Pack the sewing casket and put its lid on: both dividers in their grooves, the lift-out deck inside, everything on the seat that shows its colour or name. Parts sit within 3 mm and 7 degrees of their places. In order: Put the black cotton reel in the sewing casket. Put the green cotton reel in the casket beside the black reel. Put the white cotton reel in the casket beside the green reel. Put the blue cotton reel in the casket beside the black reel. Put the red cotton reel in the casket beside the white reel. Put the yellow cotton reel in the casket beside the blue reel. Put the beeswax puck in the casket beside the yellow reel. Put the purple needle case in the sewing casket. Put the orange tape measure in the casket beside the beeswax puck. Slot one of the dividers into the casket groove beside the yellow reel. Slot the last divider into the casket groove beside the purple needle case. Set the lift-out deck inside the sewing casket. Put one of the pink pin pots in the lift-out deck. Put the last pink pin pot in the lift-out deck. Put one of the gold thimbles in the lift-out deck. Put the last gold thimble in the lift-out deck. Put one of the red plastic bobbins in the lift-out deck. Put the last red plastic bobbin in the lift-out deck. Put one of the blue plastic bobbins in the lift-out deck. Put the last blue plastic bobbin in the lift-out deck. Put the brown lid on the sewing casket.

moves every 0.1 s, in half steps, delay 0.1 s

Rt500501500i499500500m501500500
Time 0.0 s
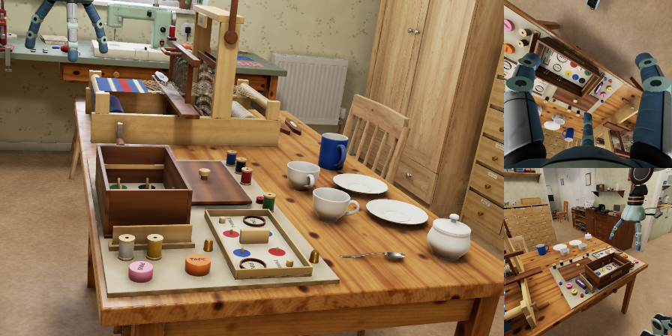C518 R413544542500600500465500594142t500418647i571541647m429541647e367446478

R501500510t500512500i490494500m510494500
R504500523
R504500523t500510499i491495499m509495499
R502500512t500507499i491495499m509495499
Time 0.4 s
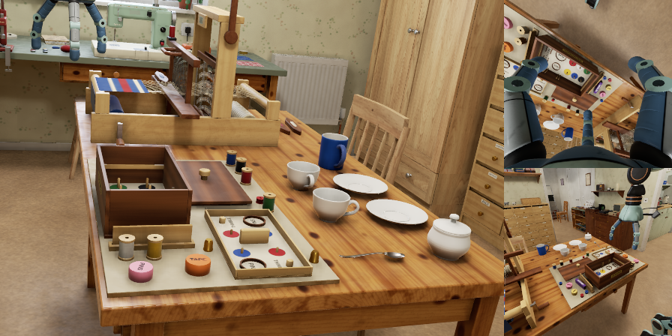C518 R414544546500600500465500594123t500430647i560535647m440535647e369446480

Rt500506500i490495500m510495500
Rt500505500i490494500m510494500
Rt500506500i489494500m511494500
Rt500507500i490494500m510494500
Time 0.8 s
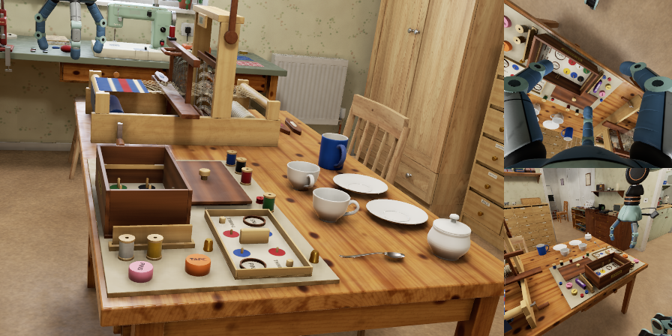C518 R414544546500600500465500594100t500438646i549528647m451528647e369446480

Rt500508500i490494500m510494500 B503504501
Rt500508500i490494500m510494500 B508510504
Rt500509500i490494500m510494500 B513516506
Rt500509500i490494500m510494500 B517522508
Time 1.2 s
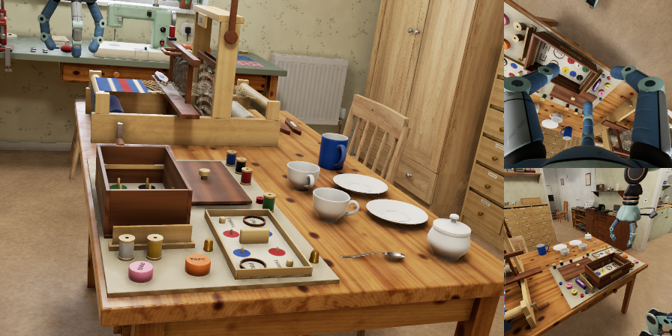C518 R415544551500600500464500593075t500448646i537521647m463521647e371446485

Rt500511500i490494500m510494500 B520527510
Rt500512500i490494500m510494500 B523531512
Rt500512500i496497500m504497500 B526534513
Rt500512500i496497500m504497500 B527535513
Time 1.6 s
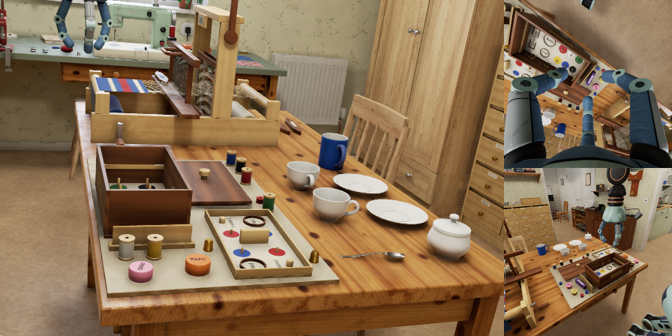C518 R416544568500600500461500592049t500462647i526515647m474515647e375446501

Ri499500500m501500500 B527535513
Rt500506498i488493496m512493496 B527534513
Rt500504500i498499500m502499500 B525532512
Rt500509498i490494496m510494496 B522529511
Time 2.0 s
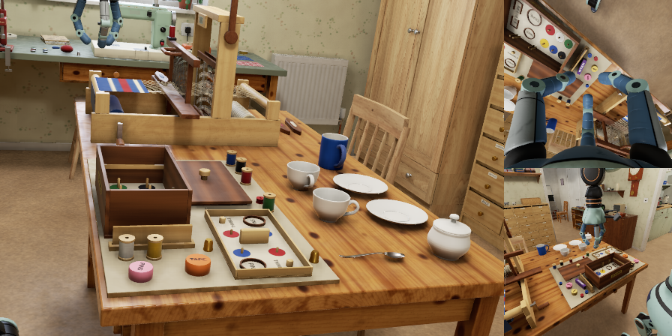C518 R419544589500600500458500591033t500471646i519511645m481511645e379446519

Rt500517494i482490491m518490491 B519525510
R499500498t500500501i504502502m496502502 B514519508
Rt500494503i510506504m490506504 B510513505
B506507502
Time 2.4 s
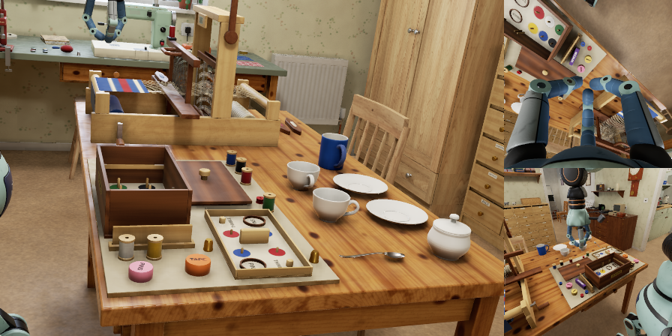C518 R419545601500600500456500590026t500477646i517510645m483510645e381446531

hold
hold
hold
hold
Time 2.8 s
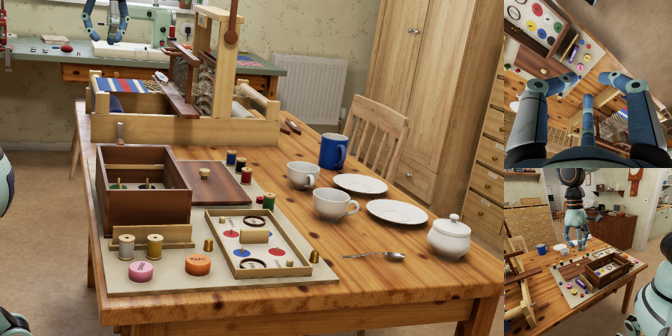C518 R419544601500600500455500590037t500473647i523513646m477513646e382446531

hold
hold
R499508498e500508500
R499520498e500522500
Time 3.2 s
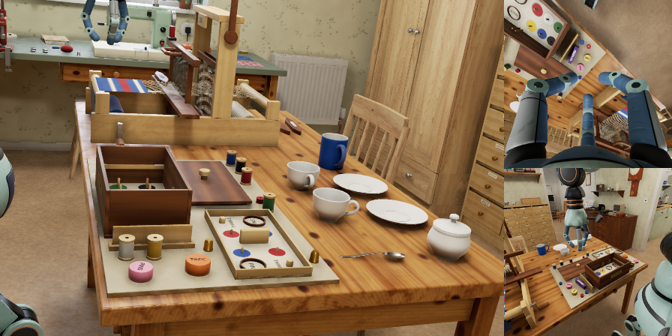C518 R419545601500600500455500590037t500473647i523513646m477513646e382447531

R497534500e502536499
R497542500500500500500e502544499
R500548500e501546502
R503548500e501544502
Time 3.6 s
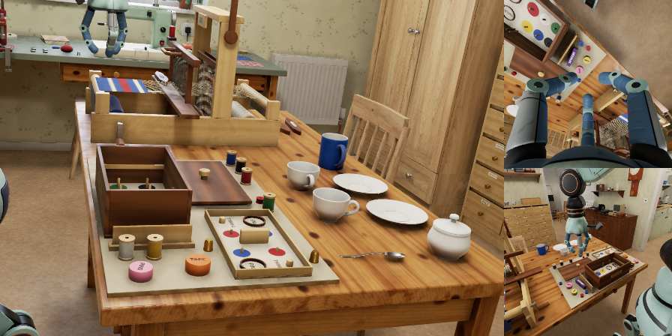C518 R419554601500600500455500590037t500473647i523513646m477513646e382455531

R503542500e502542499
R500540500e502542499
R500540500e502542499
R500540500e502540499
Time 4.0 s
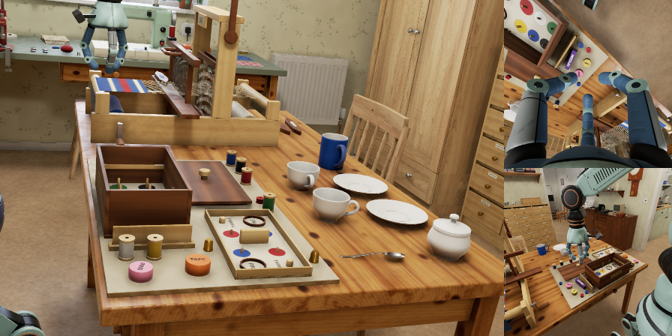C518 R419563601500600500455500590037t500473647i523513646m477513646e382465531

R502542499e503540500
R500540500e503538500
R501540502e503538500
R501542502e503540500
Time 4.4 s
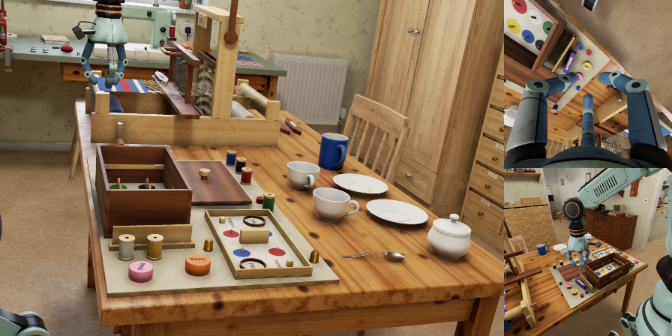C518 R419573601500600500455500590037t500473647i523513646m477513646e383473531

R500540500e503540497
R500538500e503540497
R500538500e505540496
R500532500e503542495
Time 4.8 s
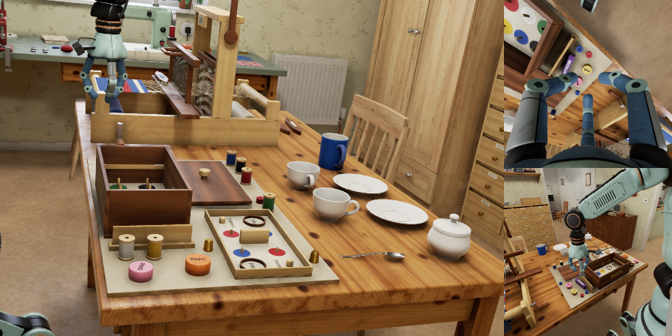C518 R419581601500600500455500590037t500473647i523513646m477513646e384482531

R499522498e502536490
hold
hold
hold
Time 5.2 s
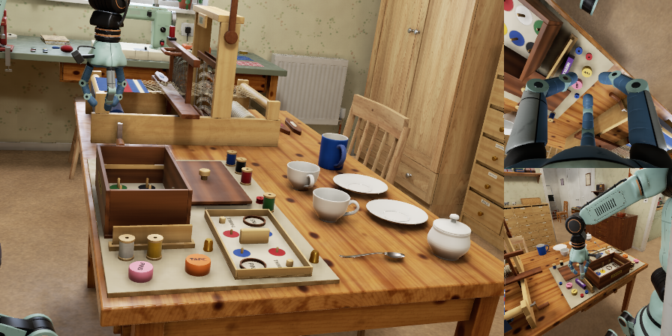C518 R419584601500600500455500590037t500473647i523513646m477513646e384486529

hold
hold
R520496504t500498500i501501500m499501500
R542494512502500499500
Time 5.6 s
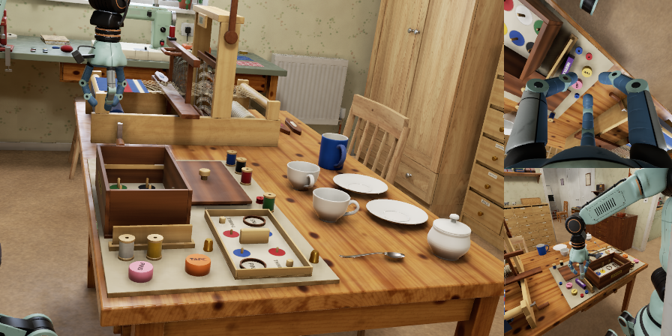C518 R420583601500600500455500589038t500473647i523514646m477514646e384487530

R569506520506502498500
R588522523509502495500
R597530525510502494500
R597532525512502492500
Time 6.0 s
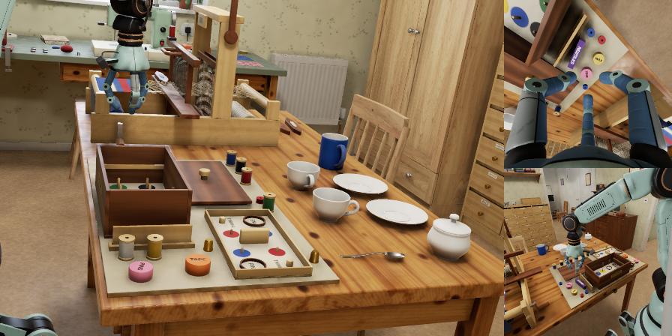C518 R438587606502600505456496590040t500471647i524514646m476514646e390489538

R596534523512504492500
R596534523513504491500
R596534526513504491500
R594532525513502491500
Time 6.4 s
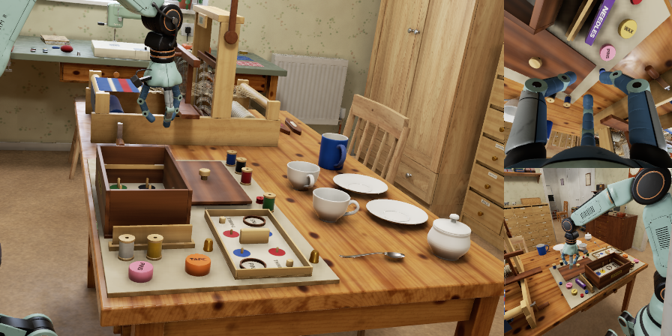C518 R459594612507599514458490590040t500471647i524514646m476514646e400494546

R596534523516502491500
R596534523516504491500
R597534525515504493500
R596532526512504492500
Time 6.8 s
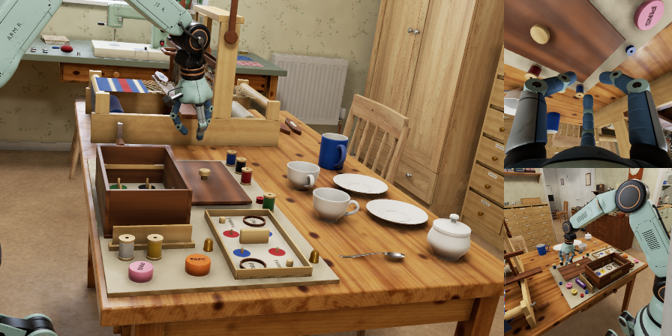C518 R480601617512596524460483590040t500471647i524514646m476514646e412502552

R596534526512502492500
R593534526513502494500
R581530521510502494500
R564526517506502495500
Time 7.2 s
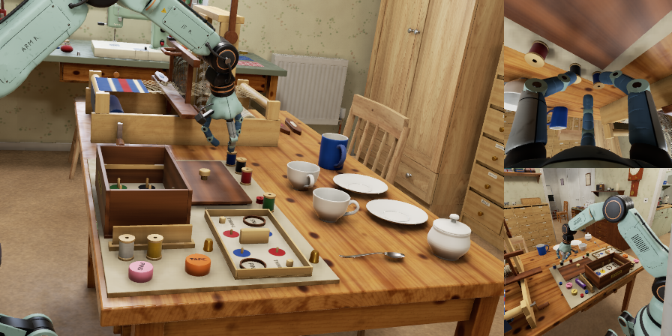C518 R499608622516594531460477589040t500471647i524514646m476514646e424514557

R543520513505502496500
R526516509
R514510504
R507504502
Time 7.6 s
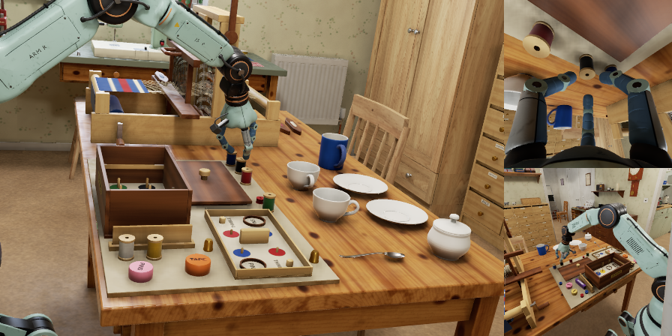C518 R506611624518593533461476589040t500471647i524514646m476514646e428519559

hold
hold
hold
R500508503
R501518504
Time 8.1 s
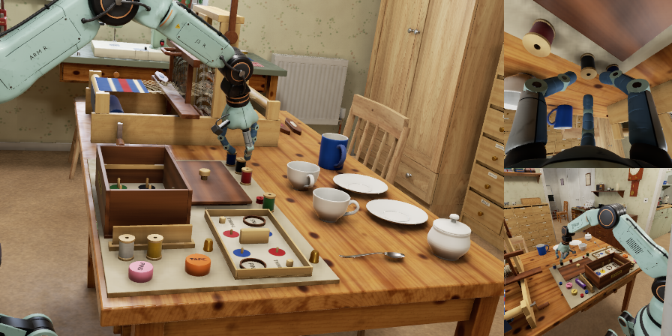C518 R507612624518593533461476589040t500471647i524514646m476514646e429520559

R501524504
R500526500
R499522498
R500518500t500506500i496497500m504497500
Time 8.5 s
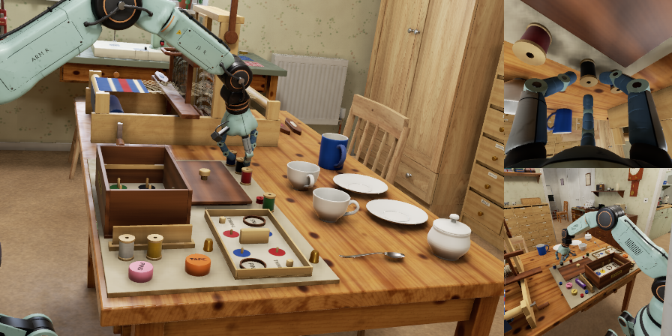C518 R507617624518593533461476589040t500471647i524514646m476514646e430522560

R500510500
R500506500t500506500
Rt500504500i496498500m504498500
Rt500504498i495497498m505498498
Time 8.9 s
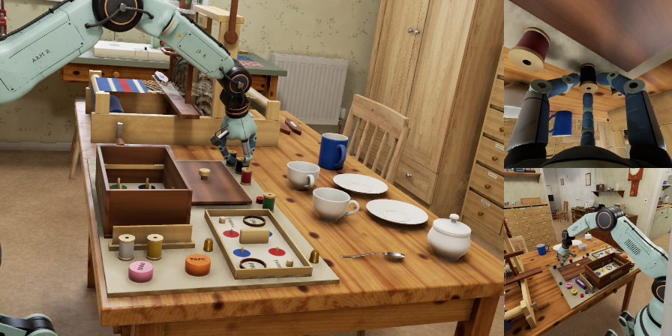C518 R507619624518593533461476589029t500478647i520512647m480511646e430522560

Rt500512495i485492493m514492493
Rt500515493i482490490m517490491
Rt500513495i484491492m514492493
Rt500512495i486490493
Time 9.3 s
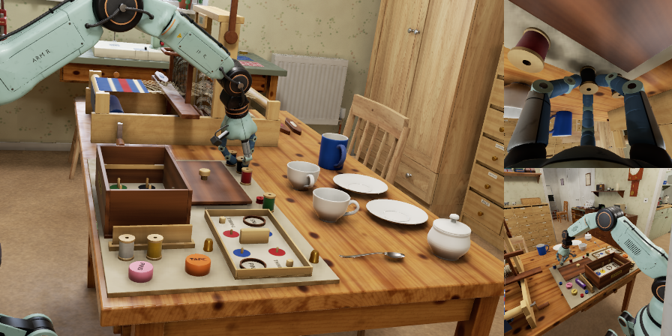C518 R507618624518593533461476589024t500481646i518511646m483510645e430522560

Rt500511495i486491493m512493494
Rt500510495i487491493m511494495
R499496498i488492494m510494496
R492480494t500509496
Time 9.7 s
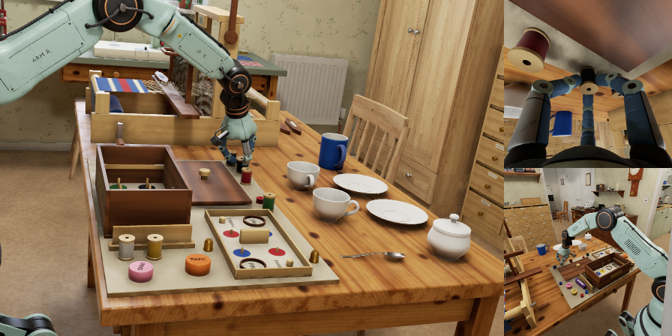C518 R507618624518593533461476589024t500480646i518511646m483510645e430522560

R481460484
R463444466m510494495
R445438447498500501500
R433440436
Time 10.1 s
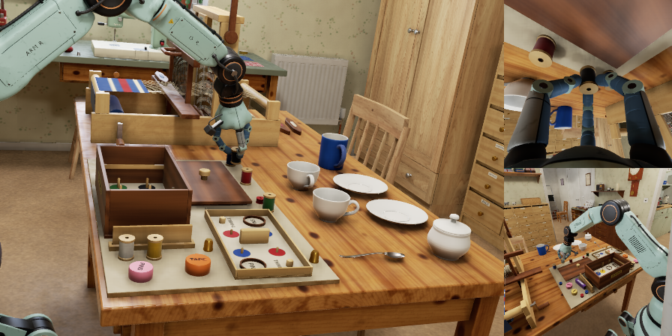C518 R499608617518593533461476589024t500480646i518511646m483510645e422511554

R427446433497498503500t500511495i486490493m512493494
R427450433t500513494i484489491m514492493
R427450433497500503500i484488491
R428452430495500504500
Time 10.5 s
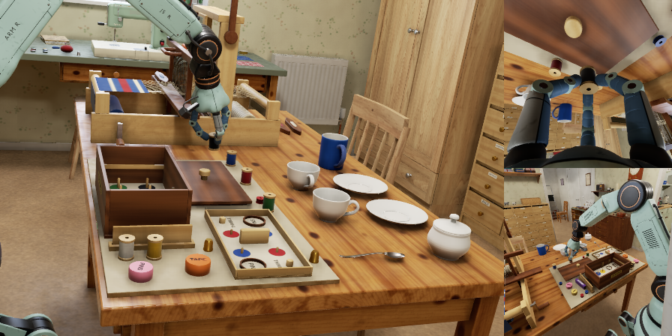C518 R483596603518593532461477589023t500480646i518510646m484510645e407497543

R428454430i484489491
R425460430497500503500
R422470430497500503500
R422488427495500504500
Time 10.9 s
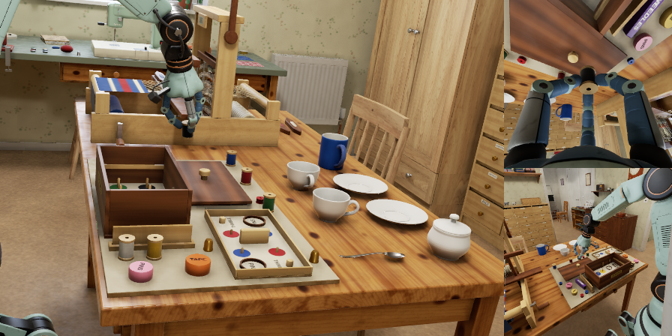C518 R467588588517594530461478589023t500480646i518510646m484510645e389488532

R425512427
R437546438
R451574455
R471580472496500501500
